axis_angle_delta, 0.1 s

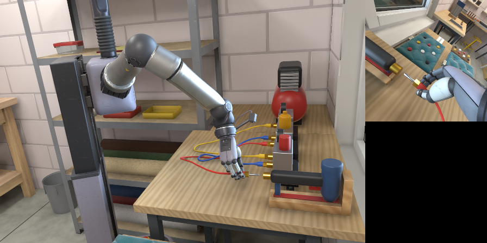R 402 -471 93, 37 5 -93, -49 -84 -24, 11, tips 12 28 104, 19 52 105, 6 52 105, -9 36 47. Base. Camera 118 -1261 558, 15 93 -33, 98 -19 -10

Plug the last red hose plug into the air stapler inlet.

position: 0.4 -0.1 -0.1; rotation: 0.04 0.01 1.00 1.5; gripper: 0.0; thumb: 0.0 1.3 -0.4; index: -0.1 -0.6 -0.2; middle: 0.0 -0.5 -0.2; ring: 0.0 0.0 0.0
base: 0.0 0.0 0.0
